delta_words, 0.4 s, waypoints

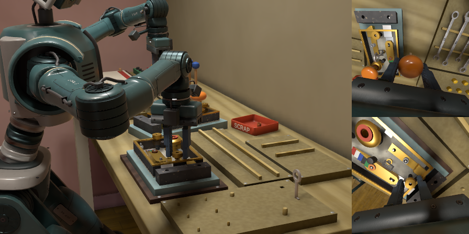R -9 405 1119, -1 100 -1, 94 0 -34, 31. L -65 312 1610, 0 100 0, -32 0 95, 51. Base. Camera 460, -1 27 96, 100 3 0

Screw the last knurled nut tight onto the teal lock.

R right 0 ccw 51 L up 1 close 10
